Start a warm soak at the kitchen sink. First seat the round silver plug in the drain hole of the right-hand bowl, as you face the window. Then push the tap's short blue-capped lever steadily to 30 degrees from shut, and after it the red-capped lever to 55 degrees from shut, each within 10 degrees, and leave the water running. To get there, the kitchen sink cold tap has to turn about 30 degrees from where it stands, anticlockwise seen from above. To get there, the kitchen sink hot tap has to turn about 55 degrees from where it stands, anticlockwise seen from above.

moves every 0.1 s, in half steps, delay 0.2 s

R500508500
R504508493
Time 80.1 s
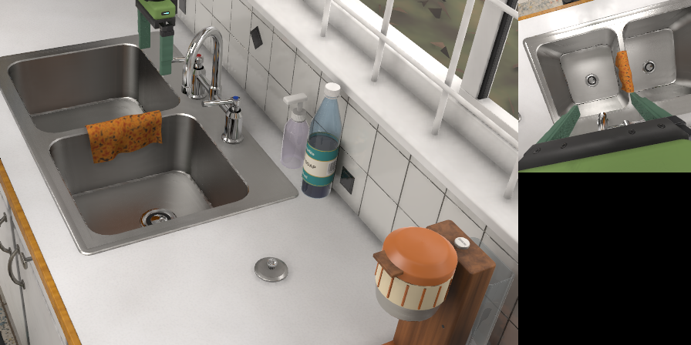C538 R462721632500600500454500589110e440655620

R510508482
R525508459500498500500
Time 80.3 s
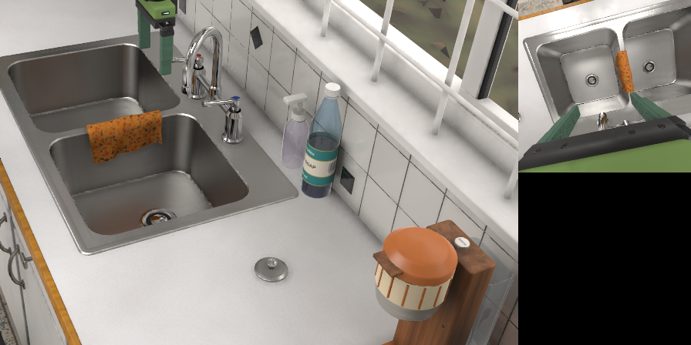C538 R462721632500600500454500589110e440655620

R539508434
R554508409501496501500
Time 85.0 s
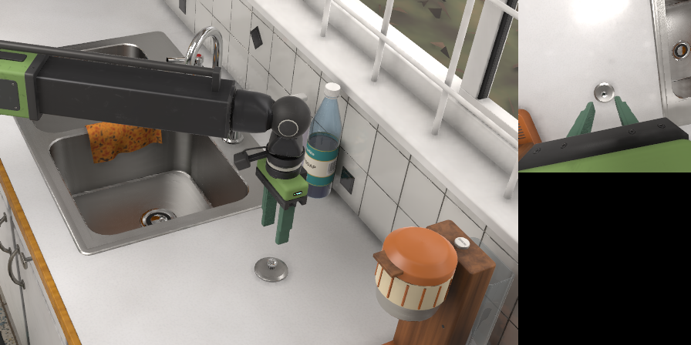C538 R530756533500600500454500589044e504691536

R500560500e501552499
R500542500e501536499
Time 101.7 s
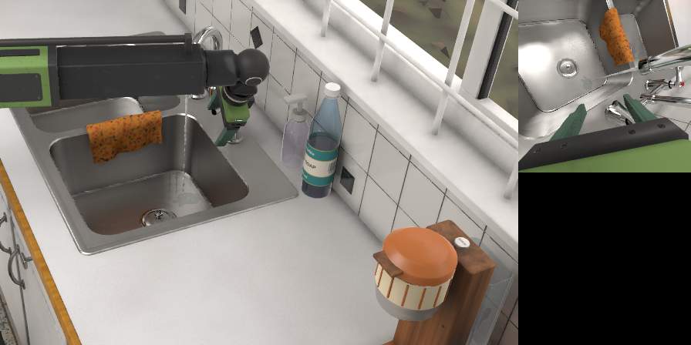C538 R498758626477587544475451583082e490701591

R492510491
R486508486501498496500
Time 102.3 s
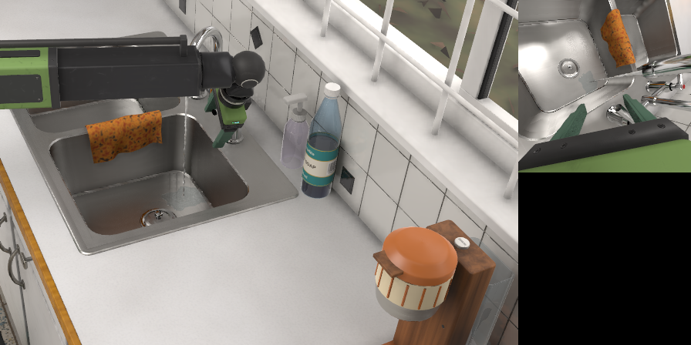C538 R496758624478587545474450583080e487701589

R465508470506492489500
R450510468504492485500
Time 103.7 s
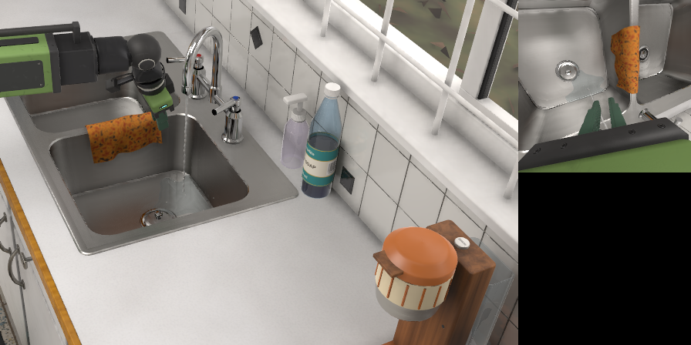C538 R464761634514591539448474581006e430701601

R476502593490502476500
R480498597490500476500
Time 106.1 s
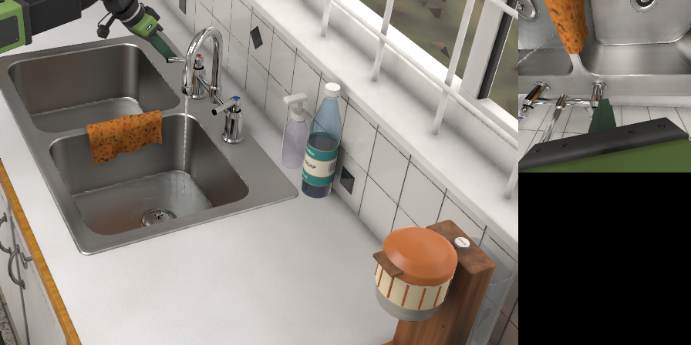C538 R468753690558579518446521581000e413701659

R504508493
R507508487
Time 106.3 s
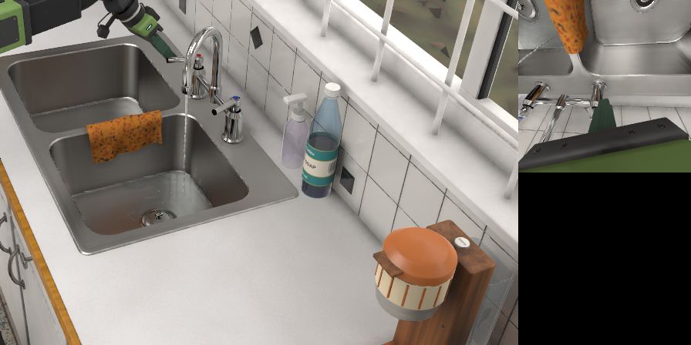C538 R468753690558579518446521581000e413701659

R509508480
R510508479
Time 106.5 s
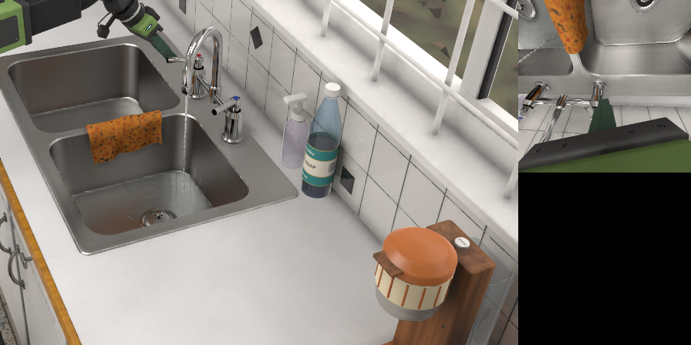C538 R468753690558579518446521581000e413701658

R510508476
R510508476
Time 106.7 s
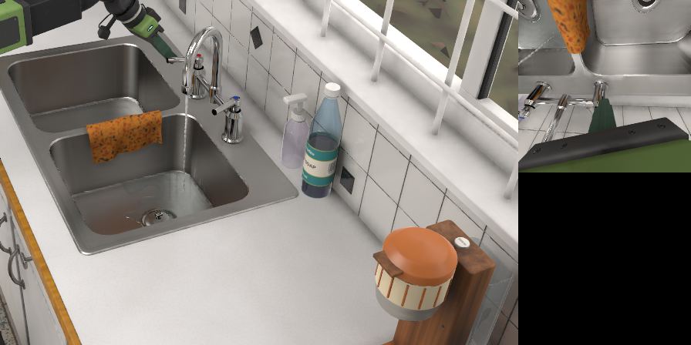C538 R469753688558579518446521581000e413701656

R510510473500500500500
R510510473
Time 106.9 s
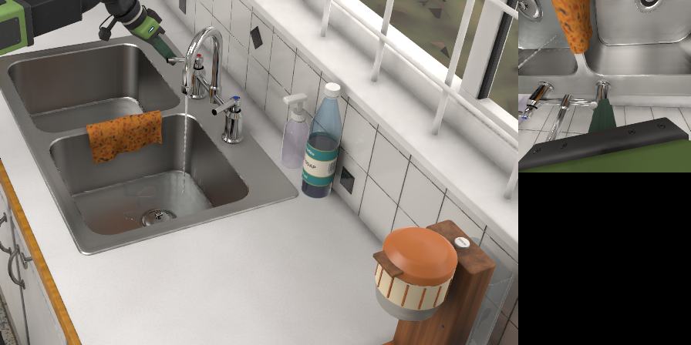C538 R470753686558579519446521581000e414701655

R512510472
R512508472
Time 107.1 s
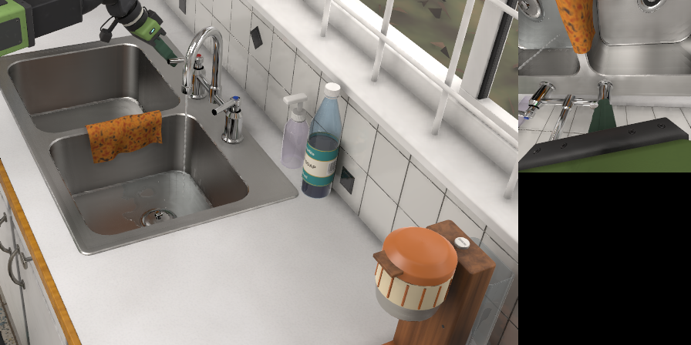C538 R471753684558579519445521581000e415701653

R515508472
R516508473499502501500
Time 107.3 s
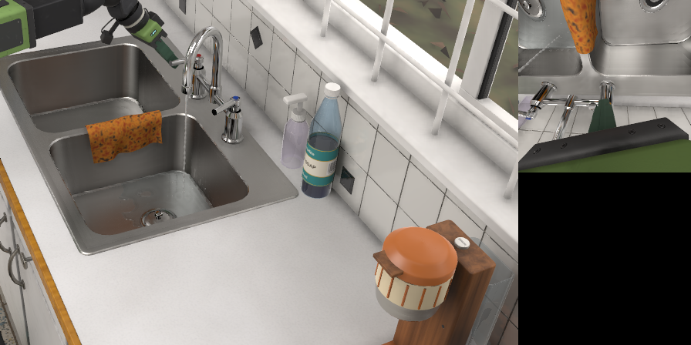C538 R471753683558579519445521581000e415701652

R519506473
R520506475
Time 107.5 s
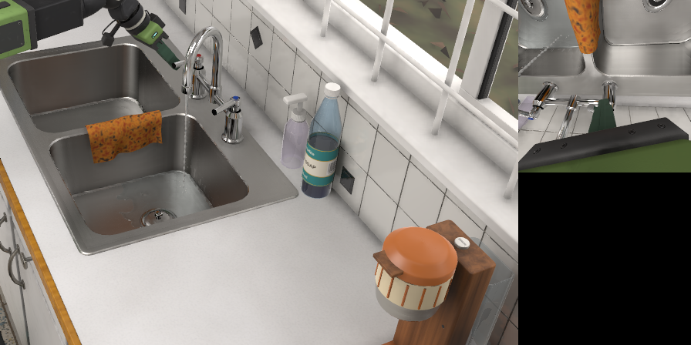C538 R473753681558579519445521581000e416701650

R522506476
R523506478
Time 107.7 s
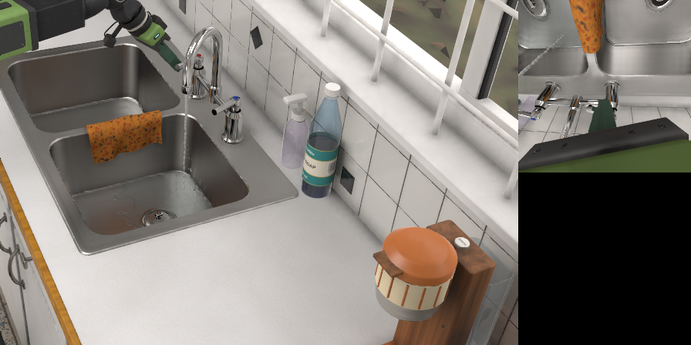C538 R474753679558579519445520581000e418701648

R523506481
R520506483
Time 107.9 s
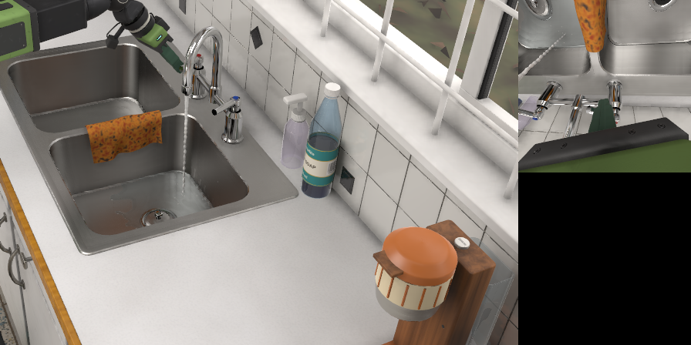C538 R476753678558579519445520581000e419701647

R516506488
hold
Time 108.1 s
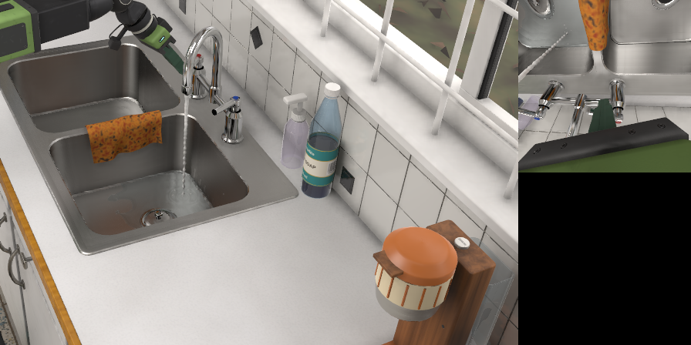C538 R477753677558579519445520581000e420701647

hold
hold
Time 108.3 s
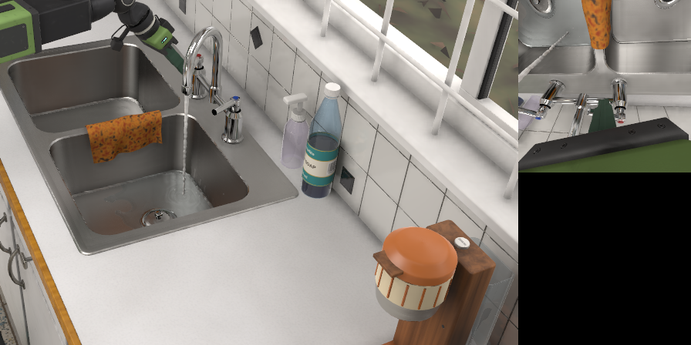C538 R478753676558580519445520581000e421701646

R492508497
R477510500499502501500
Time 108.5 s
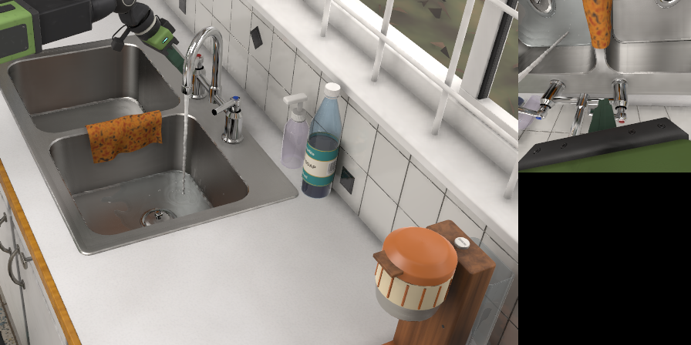C538 R478753676558580519445520581000e421701646

R460514502499502504500
R448520506497500508500
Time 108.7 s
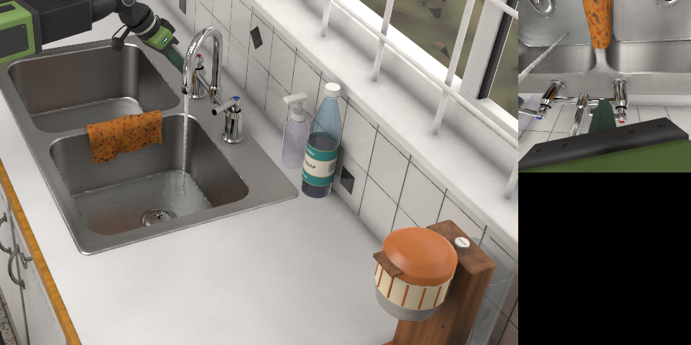C538 R478753676558580519445521581000e420701646

R429528510494500514500
R411532511494500520540
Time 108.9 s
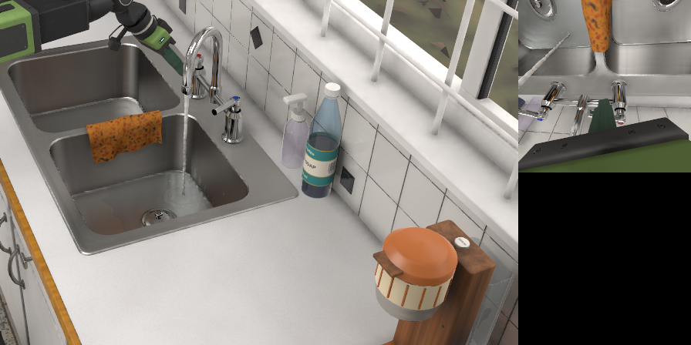C538 R475754676557580518446520581000e419701646

R389536512494500523540
R377538514493500524540
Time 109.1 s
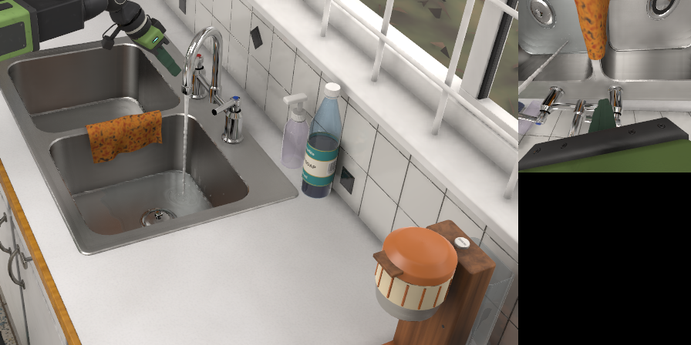C538 R470755677555582517445520581000e416701647

R368540513492500527540
R367538515491500528540
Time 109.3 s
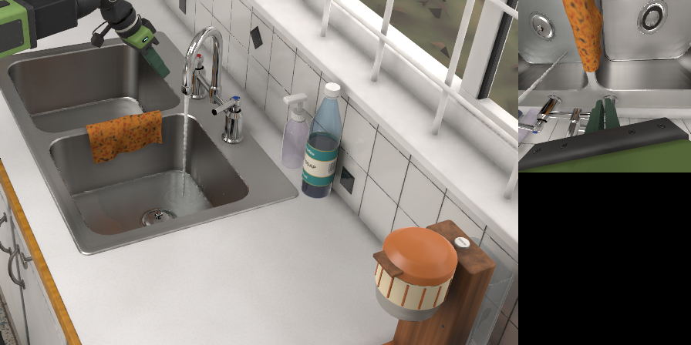C538 R462757678550585516444518581013e411701649

R374534513492500527540
R385530511493500524540
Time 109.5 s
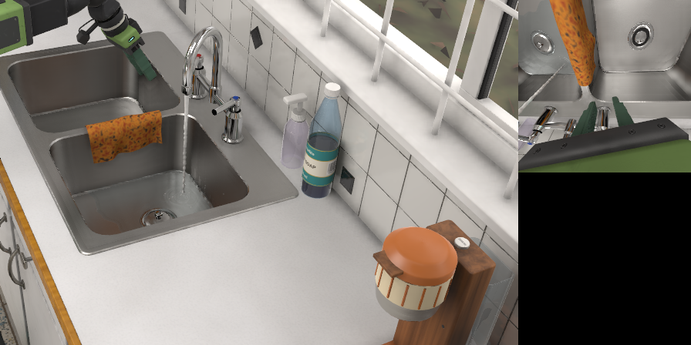C538 R451760678544589514443516580042e405701650

R411524508494500520539
R438520507
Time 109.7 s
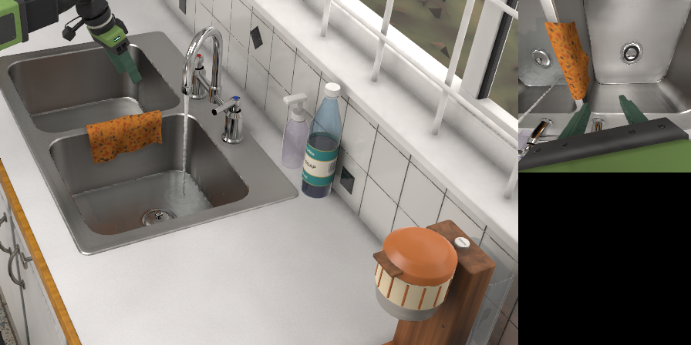C538 R440762680537592512442513580071e400701652

R467514504497500508500
hold
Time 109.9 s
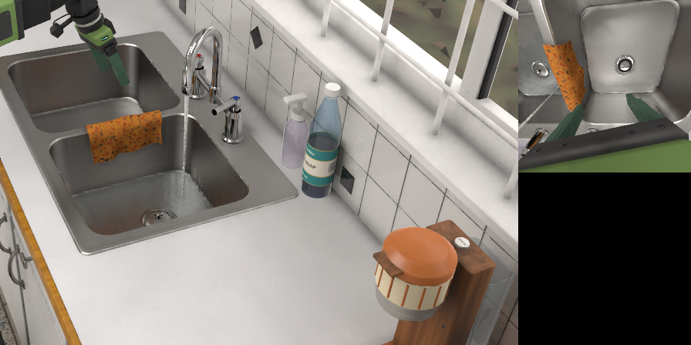C538 R431763680531594510441511580100e395701654

hold
hold
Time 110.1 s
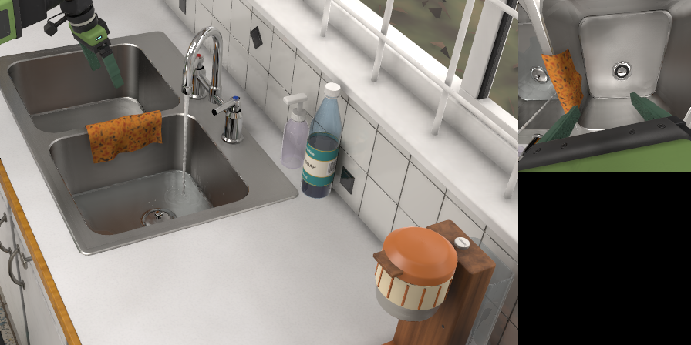C538 R427764681529595509441511580110e394701654

hold
hold
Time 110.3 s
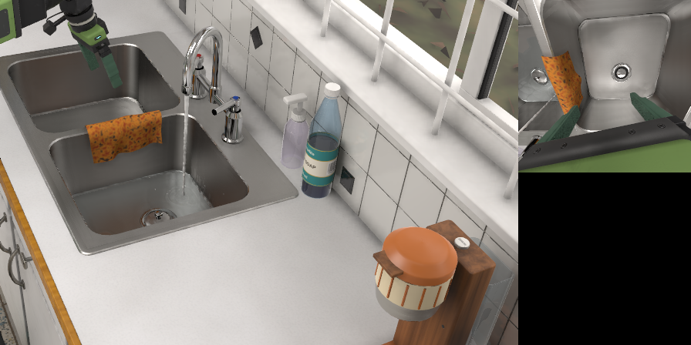C538 R427764681528596509441510580110e394701655

hold
hold
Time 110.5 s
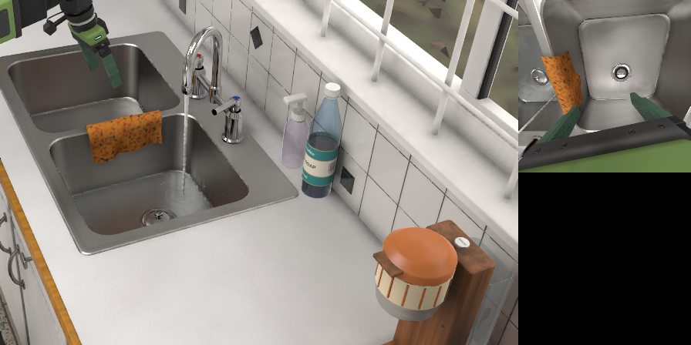C538 R427764681528596509440510580110e394701655

hold
hold
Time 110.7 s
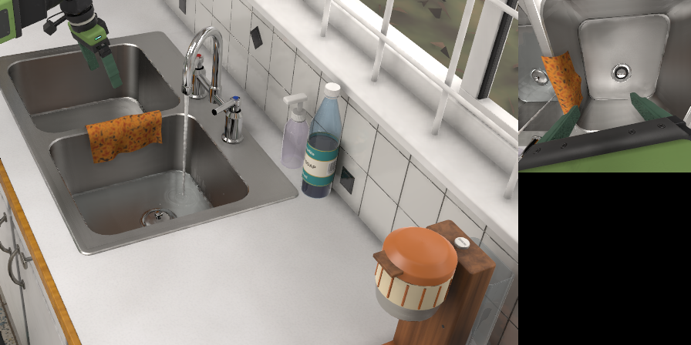C538 R427764681528596509440510580110e394701655

hold
hold
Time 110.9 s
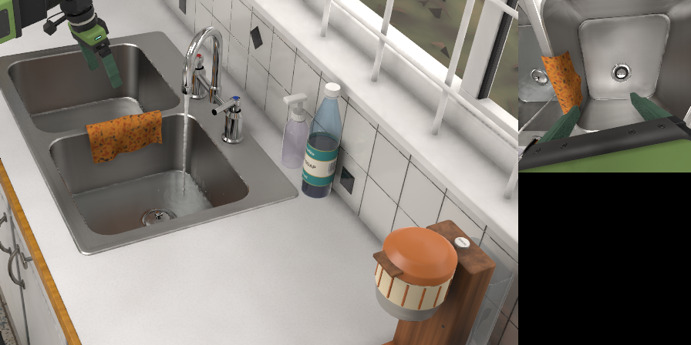C538 R427764681528596509440510580110e394701655

hold
hold
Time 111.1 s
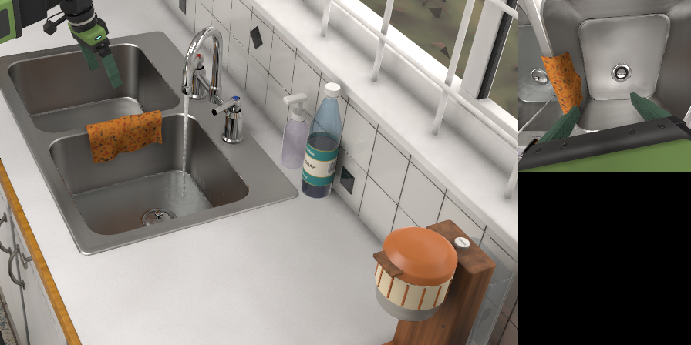C538 R427764681528596509440510580110e394701655

hold
hold
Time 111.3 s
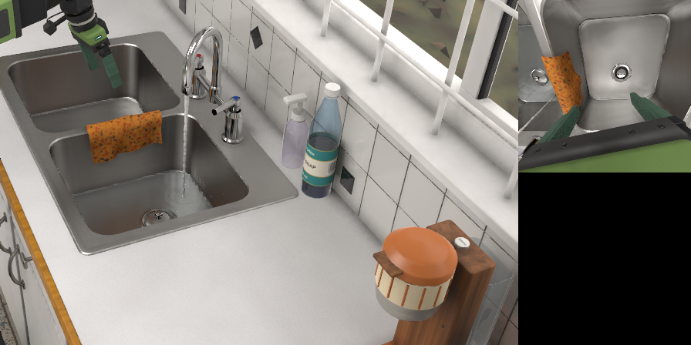C538 R427764681528596509440510580110e394701655

hold
hold
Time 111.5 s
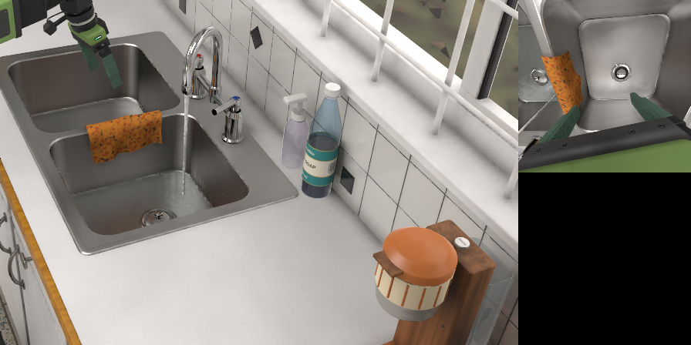C538 R427764681528596509440510580110e394701655

hold
hold
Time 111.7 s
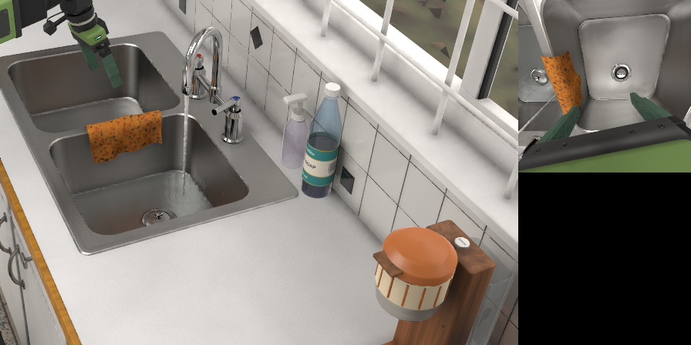C538 R427764681528596509440510580110e394701655

done
